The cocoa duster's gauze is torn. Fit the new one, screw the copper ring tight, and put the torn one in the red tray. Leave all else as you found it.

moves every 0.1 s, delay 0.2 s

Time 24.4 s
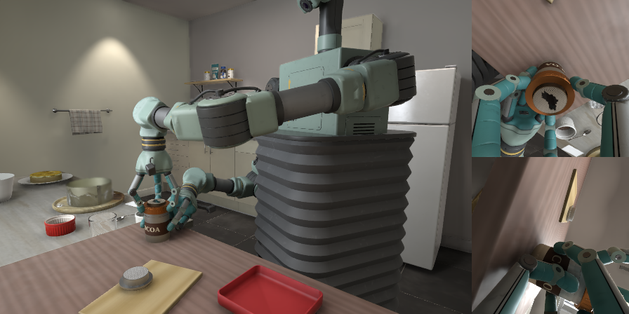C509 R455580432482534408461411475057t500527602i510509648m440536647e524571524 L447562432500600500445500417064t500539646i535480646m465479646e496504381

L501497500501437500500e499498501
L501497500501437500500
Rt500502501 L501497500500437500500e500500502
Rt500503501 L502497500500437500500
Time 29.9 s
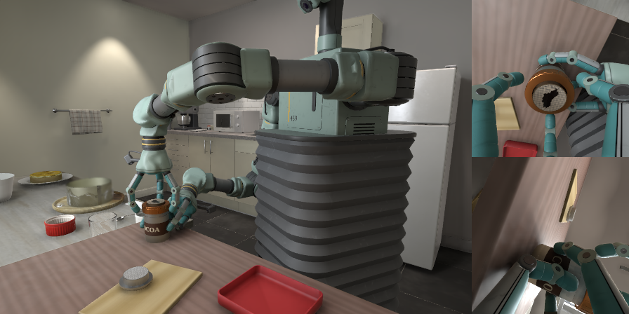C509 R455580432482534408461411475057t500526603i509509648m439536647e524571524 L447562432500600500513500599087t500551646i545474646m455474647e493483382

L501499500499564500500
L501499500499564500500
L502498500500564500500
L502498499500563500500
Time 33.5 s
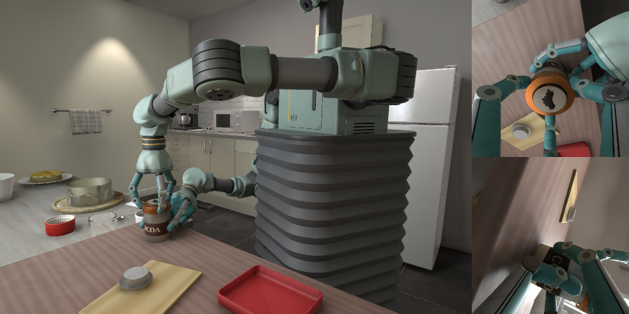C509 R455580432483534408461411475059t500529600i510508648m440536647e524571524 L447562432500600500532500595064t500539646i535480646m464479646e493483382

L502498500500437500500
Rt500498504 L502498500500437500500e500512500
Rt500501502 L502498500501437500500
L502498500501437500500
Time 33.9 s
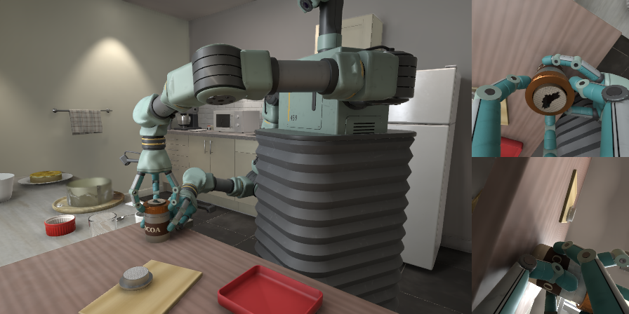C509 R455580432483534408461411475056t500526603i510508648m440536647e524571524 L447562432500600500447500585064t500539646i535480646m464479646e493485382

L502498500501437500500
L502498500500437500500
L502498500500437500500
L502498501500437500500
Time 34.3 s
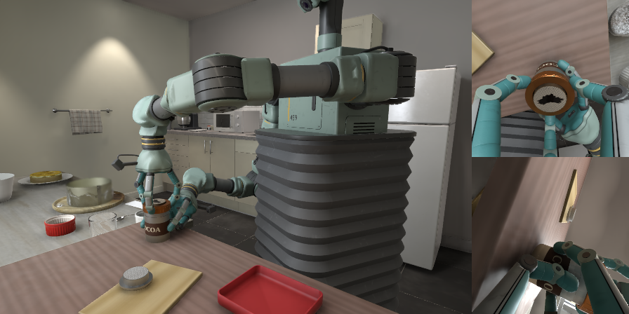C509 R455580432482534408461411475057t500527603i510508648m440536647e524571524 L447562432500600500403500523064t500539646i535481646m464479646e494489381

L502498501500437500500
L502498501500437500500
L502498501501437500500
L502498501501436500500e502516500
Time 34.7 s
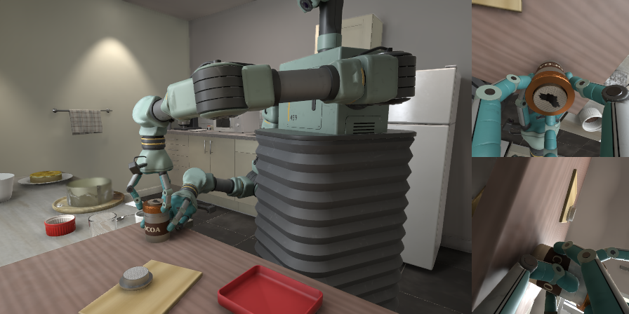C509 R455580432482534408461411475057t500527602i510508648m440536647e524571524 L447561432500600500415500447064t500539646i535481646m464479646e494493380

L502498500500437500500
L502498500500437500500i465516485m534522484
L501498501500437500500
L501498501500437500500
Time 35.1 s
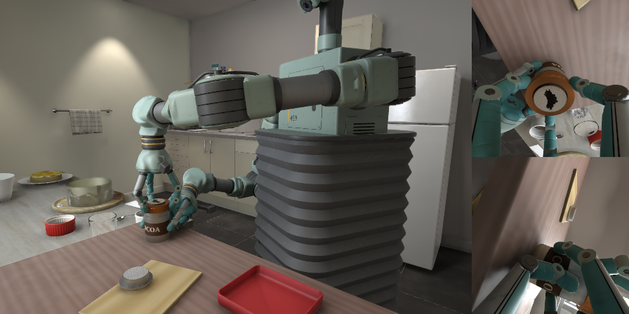C509 R455580432482534408461411475057t500527602i510509648m440535647e524571524 L447561432500600500478500402064t500539646i535481646m464479646e495498380

L501497500500437500500
L501497500500438501500e503517504
L501496500500446501500
Rt500501501 L501496500500458501500
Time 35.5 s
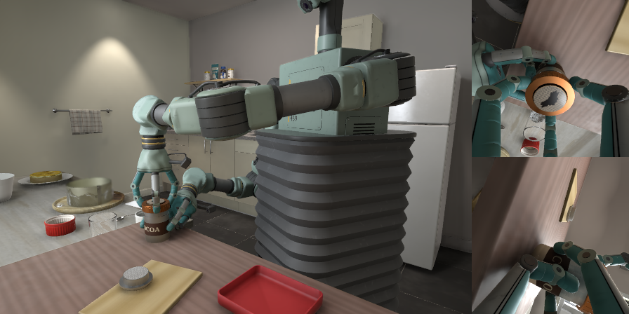C509 R455580432482534408461411475058t500528602i510509648m439535647e524571524 L447561432500600500545500411064t500539646i534480646m464479646e496503381

Rt500502500 L501496500500474500500
Rt500502499
Rt500501498
Rt500500498
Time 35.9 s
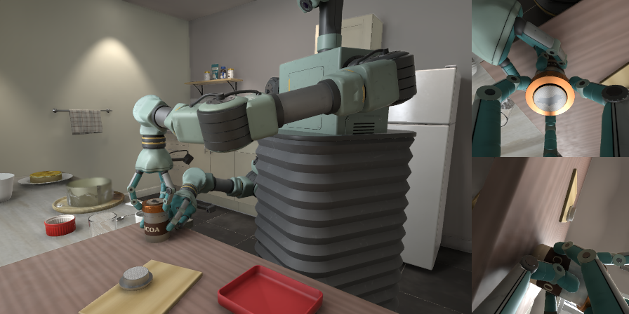C509 R455580432482534408461411475059t500529602i509509648m439536647e524571524 L447561432500600500582500443064t500539646i534480646m463479646e496506382

Rt500499500 L501497499500500501500
hold
Lt500477493i471514488m530519487
Lt500490498i487506497m513508497
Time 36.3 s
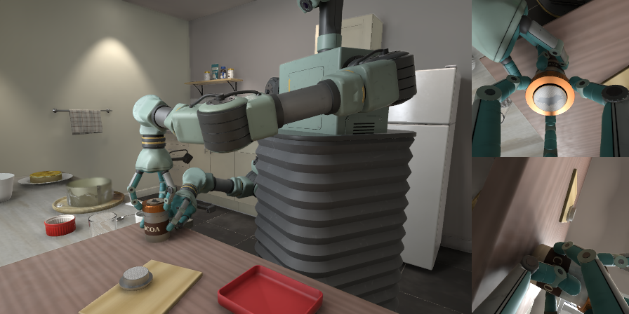C509 R455580432482534408461411475058t500529601i509509648m439536647e524571524 L447561432500600500582500443064t500539646i534480646m463479646e496506382

L501498499t500501500i500500501m499500500
Lt500502500i501499500m499499500
L502499499t500503500i502498500m498499500
L502500499500510500500t500503500i503498500m497498500
L502500500500523500500t500509500i508495500m493496500
Rt500500503 L501500500500540500500t500509500m494497500
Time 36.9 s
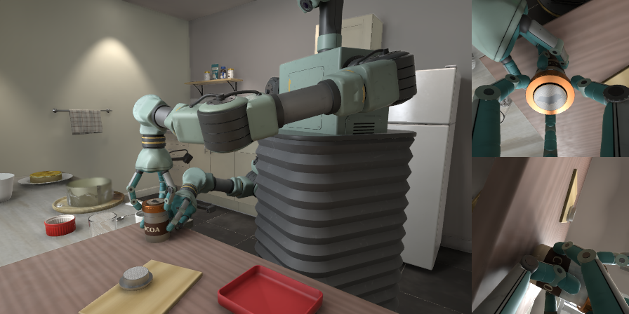C509 R455580432482534408461412474058t500528601i509508648m439536647e524571524 L447561432500600500582500443071t500543646i537478647m461478647e496506381

L501499500500552500500
Rt500500504 L502499499500559500500t500502500
Rt500499503 L502498499500562500500
Rt500498503 L502499499500563500500m500499500
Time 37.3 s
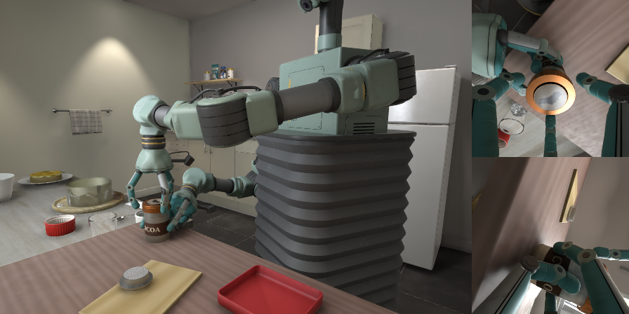C509 R455580432482534408461411475058t500529601i509508648m440536647e524571524 L447561432500600500535500406087t500552646i544474647m455475647e495501381

Rt500497504 L501498500500563500500
L502499500500563500500
L502498500500563501500
L502499499500563501500
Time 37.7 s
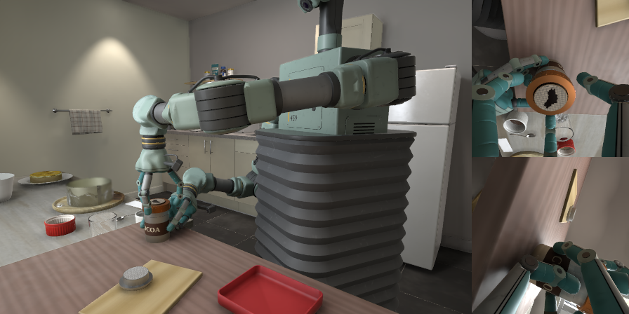C509 R455580432482534408461411475057t500528602i509508648m440536647e524571524 L447561432500600500467500405087t500551646i545474647m456474647e494496380

L501498499500562501500
L501499499499562500500e499492502
L501498500499563500500
L502499500499563500500
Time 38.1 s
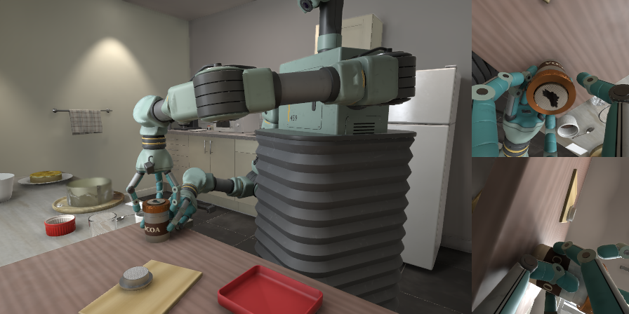C509 R455580432482534408461411475057t500527602i509508648m440536647e524571524 L447561432500600500410500456087t500551646i545474647m456474647e494491380

L501498500500563500500
L502499499500563500500
L501498499500563500500
L502498499500563500500
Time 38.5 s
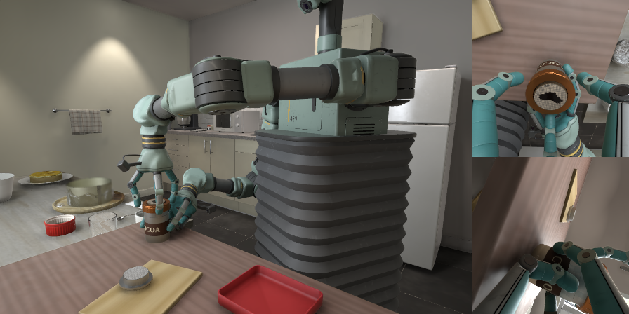C509 R455580432482534408461411475057t500527602i509508648m440536647e524572524 L447561432500600500409500542087t500551646i545474647m456474647e493488381

L502499500500563500500
L502499500500563500500
L502499499500563500500
L501498499500563501500
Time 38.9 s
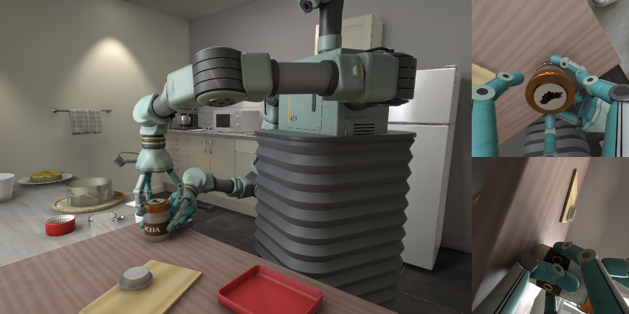C509 R455580432482534408461411475057t500527602i509508648m440536647e524572524 L447561432500600500457500590087t500551646i545474647m456474647e493484382

L501498499500563500500
L501499500500563500500
L501498500500563500500
L502498500500563500500
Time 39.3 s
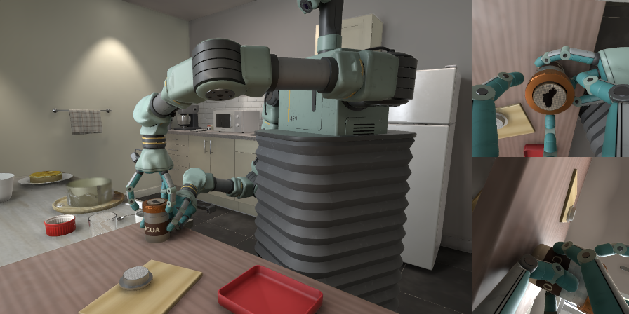C509 R455580432482534408461411475057t500527602i509508648m440536647e524572524 L447561432500600500543500590087t500551646i545474647m456474647e493481383

L502499499500563500500
L502499499500562500500
L501499499500562501500e500501500
L501498500500554501500
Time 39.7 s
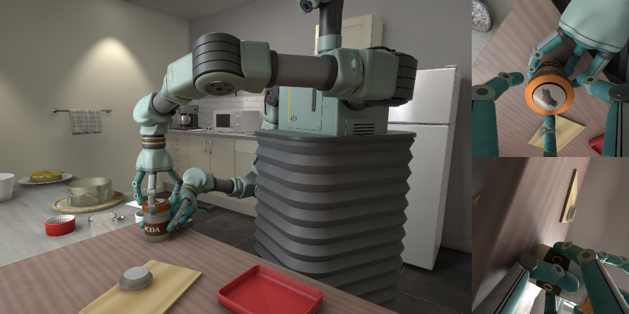C509 R455580432482534408461411475057t500527602i509508648m440536647e524572524 L447561432500600500591500542087t500551646i545474647m456474647e493479384

L501499500500542500500
L501498499500525500500
L501498499500512500500
hold
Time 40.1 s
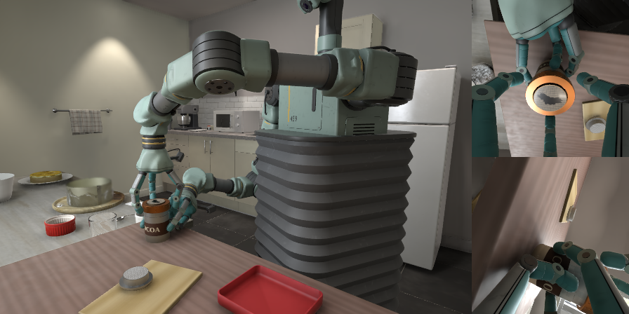C509 R455580432482534408461411475057t500527602i509508648m439536647e524571524 L447561432500600500598500481087t500551646i545474647m456474647e493479384

L502499499
hold
Lt500497500i498501500m502502500
Lt500489500i491506500m509506500
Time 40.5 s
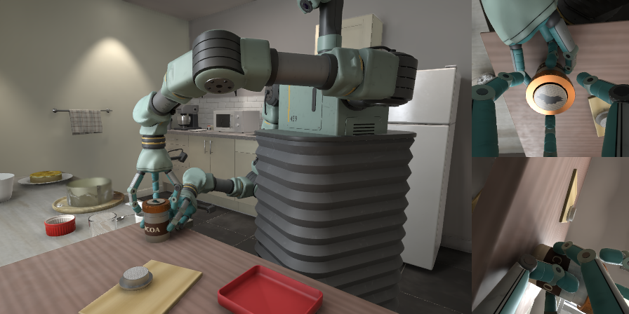C509 R455580432482534408461411475057t500527602i509508648m440536647e524571524 L447561432500600500597500474087t500551646i545474647m456474647e493478384

Lt500488500i490506500m510506500
Lt500489500i490506500m510506500
Li493504499m508504499
Lt500484496i479512493m522513493
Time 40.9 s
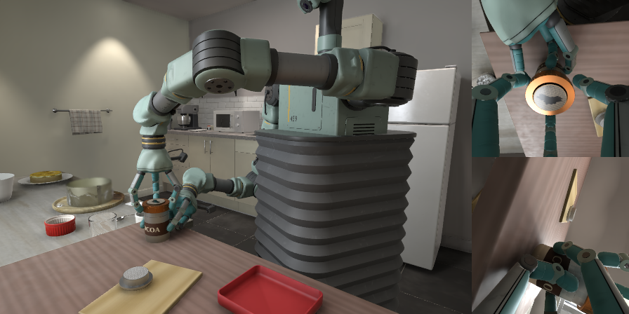C509 R455580432482534408461411475057t500527602i509508648m440536647e524571524 L447561432500600500597500475069t500542646i537479647m463479647e493478384

Lt500472490i465520484m536521483
Lt500468487i462522480m539523479
L501498500500499500500t500470489i463521482m538522481
L501498500500490500500t500472490i465520483m537521482
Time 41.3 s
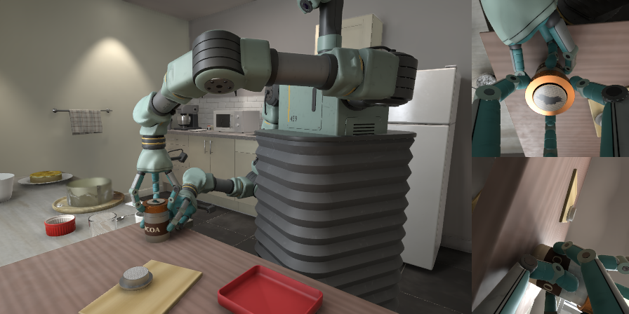C509 R455580432482534408461411475057t500527603i509508648m439535647e524571524 L447561432500600500597500475064t500539646i535480646m464479646e493478384

L501498500500477500500t500473490i466519484m535521483
L502498500500461501500m534521484
L502498500500448501500t500474491i466518485
L502498499500440500500
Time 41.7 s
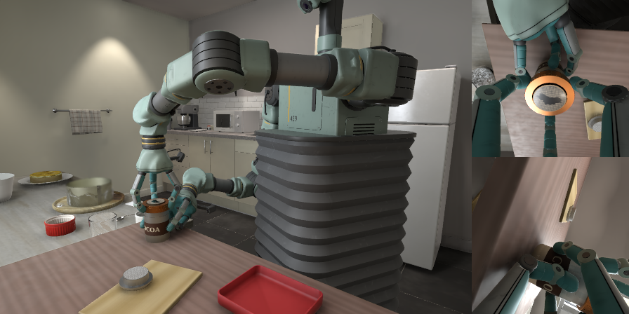C509 R455580432482534408461411475057t500527602i509508648m439535647e524571524 L447561432500600500600500499064t500539646i535480646m465479646e493479384

L501498499501437500500
L501498499501437500500
L501498499500437500500
L502498499500437500500
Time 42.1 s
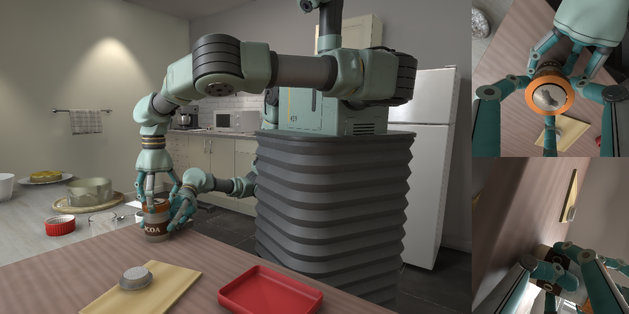C509 R455580432482534408461411475057t500527603i509508648m440536647e524571524 L447561432500600500573500568064t500539646i535480646m465479646e493480383

L502498500500436500500
L502498500500436500500e500510497
L502498500500437500500
L502498499500437500500
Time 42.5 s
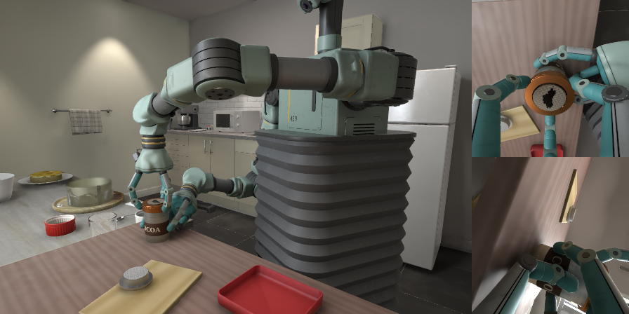C509 R455580432483534408461411475057t500527602i509508648m440536647e524571524 L447561432500600500503500600064t500539646i535480646m465479646e493482382

L502498499500437501500
L502498499500437501500t500475491i467517485m533521484
L502498500501437500500
L502498500501436500500
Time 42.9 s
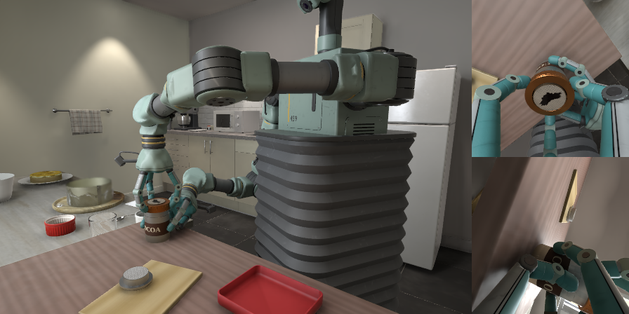C509 R455580432482534408461411475057t500527602i509508648m440536647e524571524 L447561432500600500431500573064t500539646i535480646m465479646e493485381

L502498500501436500500t500473491i465517485m534521484e500514500
L502498500500437500500
L502499500500437500500
L502499500500437500500
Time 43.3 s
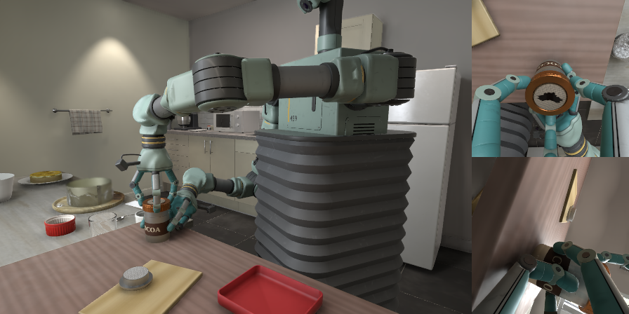C509 R455580432482534408461411475057t500526603i509508648m440535647e524571524 L447561432500600500400500492064t500539646i535480646m464480646e494489380

L502499500501437500500
L502498500501437500500
L502498500501437500500
L502498500500437500500
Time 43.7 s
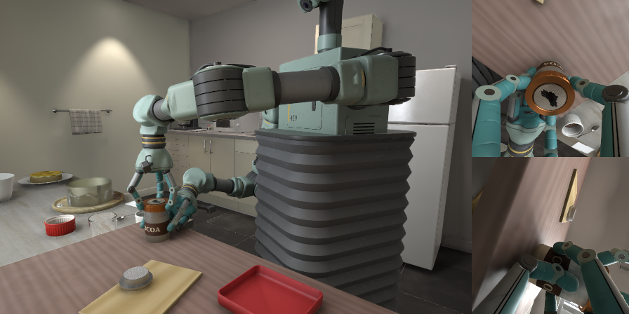C509 R455580432482534408461411475057t500527602i509508648m440535647e524571524 L447561432500600500436500423064t500539646i535480646m464480646e494493380

L502498500500437500500
L501498500500437500500e502517503
L501498500501437500500
L501498499501437500500
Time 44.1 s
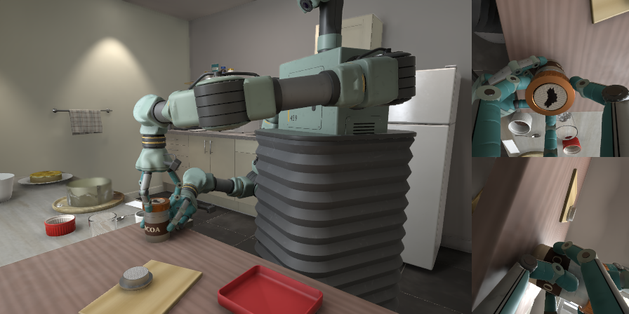C509 R455580432482534408461411475057t500526603i509508648m439535647e524571524 L447561432499600500499500400064t500539646i534480646m464480646e495498380

L501497499501438500500
L501496499500446500500
L502497500500458500500i467519485
L502497500500474500500
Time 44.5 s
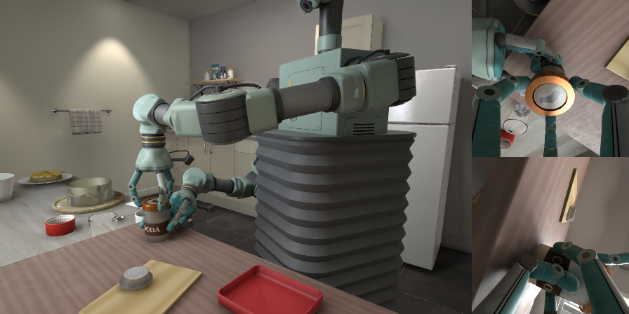C509 R455580432482534408461411475057t500527602i509508648m439535647e524571524 L447560432500600500569500427064t500539646i534479646m464480646e496503381

hold
hold
hold
L501493499
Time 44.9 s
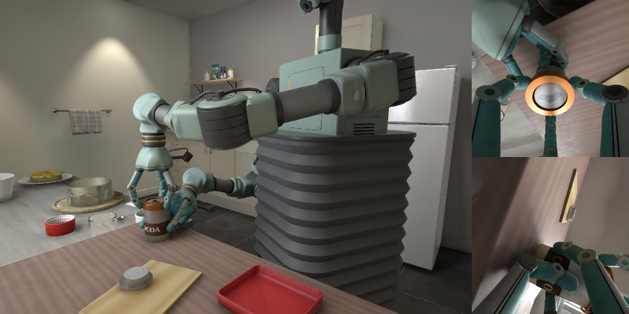C509 R455580432482534408461411475057t500527603i509508648m439535647e524571524 L447560432500600500583500445064t500539646i535480646m464480646e496505381

L502486499500501501500
L505473497501506502500
L510465493501513505500
L521469484501518510500
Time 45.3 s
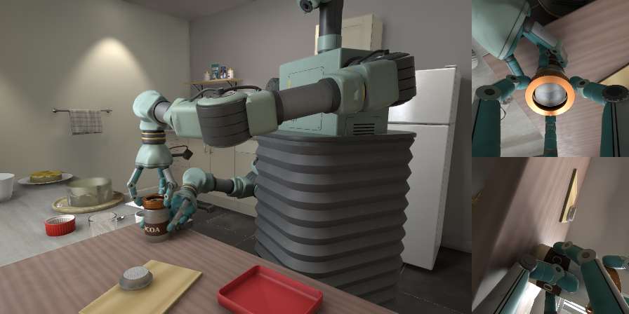C509 R455580432482534408461411475057t500527602i509508648m439535647e524571524 L447556432499600500582501443064t500539646i535480646m464480646e496502380

L533481476502521515500
L544495469501523514500
L549504466499523509500
L550513466496523504500
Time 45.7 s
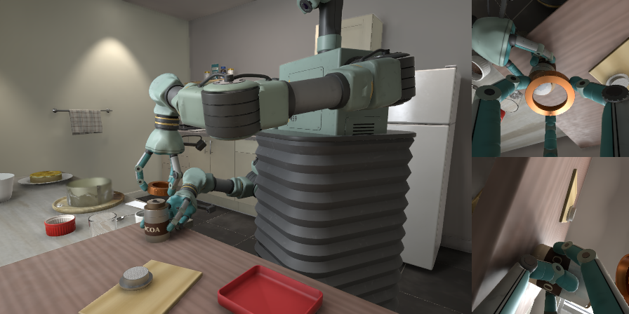C509 R455580432482534408461411475057t500527603i509508648m439535647e524571524 L457548424484599504564513425064t500539646i535480646m464480646e502500363

L548522468494522502500
L542533471494521498500
L535542476494519494500
L525548482495517489500
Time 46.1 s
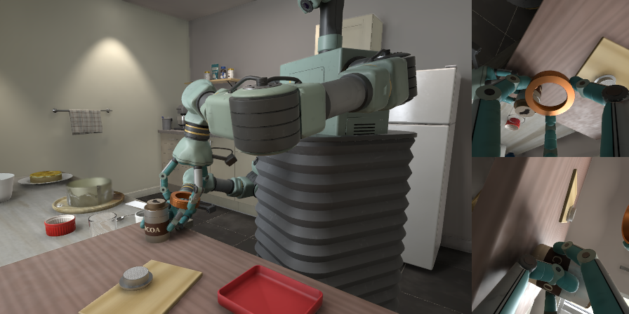C509 R455580432482534408461411475057t500527603i509508648m439535647e524571524 L475558411482598503538509408064t500539646i535480646m464480646e513504347

L516550489496514486500
L509545493498510487500
L505536497499506491500
L502526499
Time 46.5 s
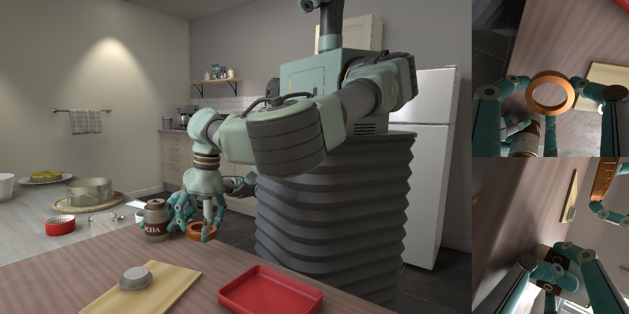C509 R455580432482534408461411475057t500527602i509508648m439535647e524571524 L481575407498600500522501403064t500539646i535480646m464480646e517511346

L501518501
L501510501
L501504500
hold
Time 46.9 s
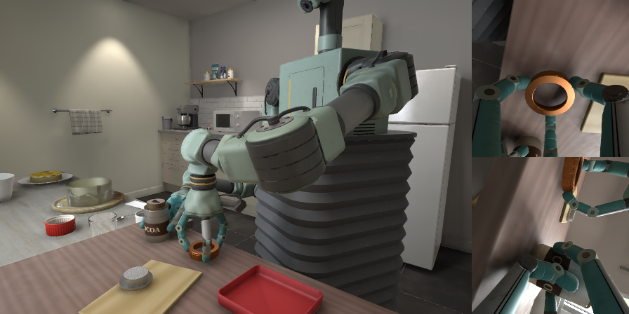C509 R455580432482534408461411475057t500527603i509508648m439535647e524571524 L481582407500600500521500402064t500539646i535480646m464480646e518515347

hold
hold
hold
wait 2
L500498501
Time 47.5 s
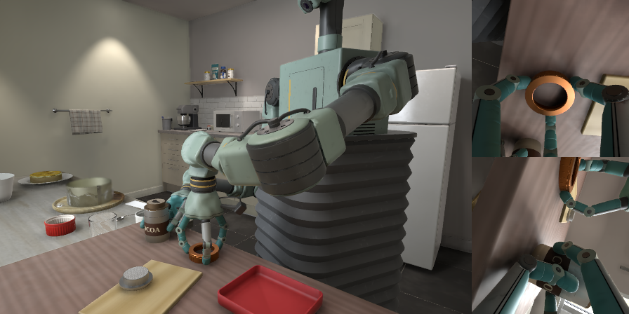C509 R455580432482534408461411475057t500527603i509508648m439535647e524571524 L481582407500600500521500402064t500539646i535480646m464480646e518516347

hold
hold
Lt500473490i466517485
hold
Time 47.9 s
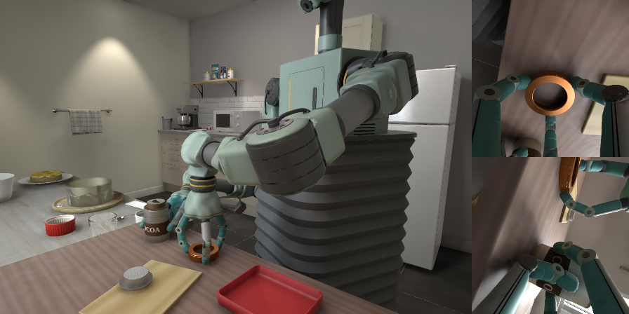C509 R455580432482534408461411475057t500527602i509508648m439535647e524571524 L481582407500600500521500402064t500539646i535480646m464480646e518516347

hold
Lt500481495i475513492m526515491
Lt500494499i493504499m508505499
Lt500501500i501500500m499500500
Lt500502500i502499500m498499500
Lt500503500i503499500m498499500
Lt500503500i502499500m498499500
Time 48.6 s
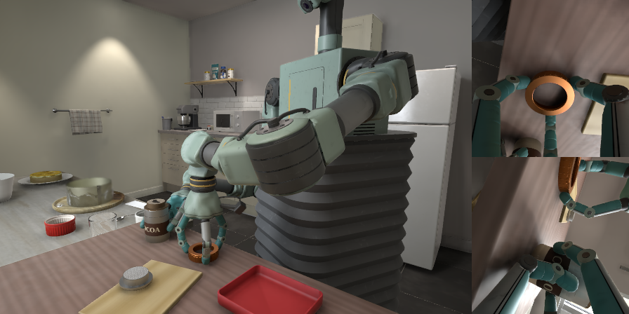C509 R455580432482534408461411475057t500527602i509508648m439535647e524571524 L481582407500600500521500402069t500541646i537478646m462478647e518516347

Lt500503500i502499500
hold
hold
L501498500t500501500
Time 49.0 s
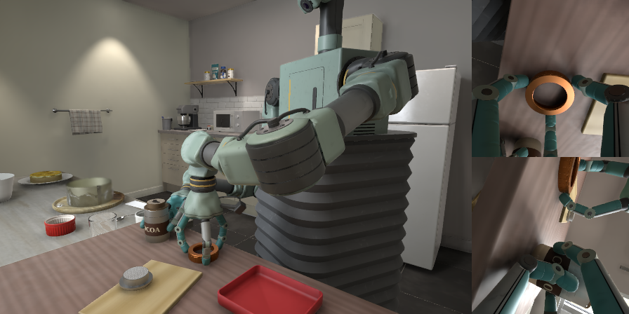C509 R455580432482534408461411475057t500527603i509508648m439535647e524571524 L481582407500600500521500402074t500545646i539477646m460478647e518516347

L501497500i501500500
L501493500
L501486500t500501501
L500474501500500502500
L498462503500500506500
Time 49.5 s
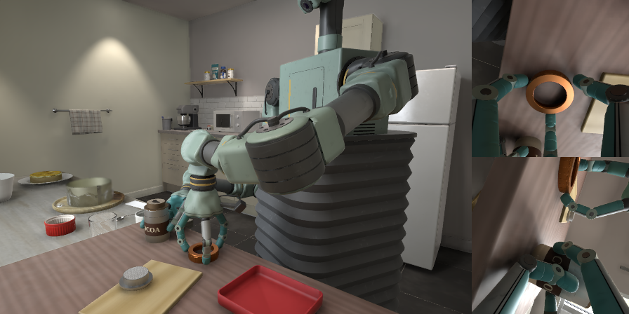C509 R455580432482534408461411475057t500527603i509508648m439535647e524571524 L481579407500600500521500402075t500546646i539477646m460478647e517514347

L493454507501500512500
L487452511501500516500
L480451516501500513500
L474452521501500508500
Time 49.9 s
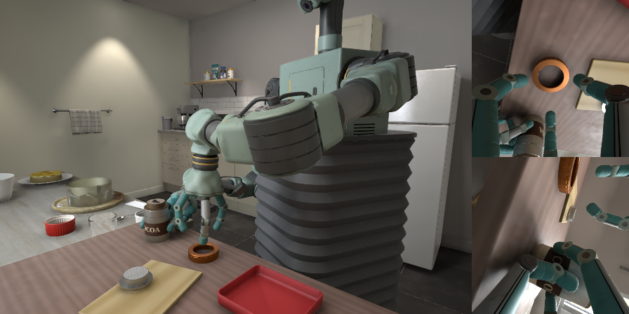C509 R455580432482534408461411475057t500527603i509508648m439535647e524571524 L478565409488599501521504402076t500546647i539477646m460478647e516507345

L465460527
L459471530501500499500
L456486532500500493500
L457498531500500488500
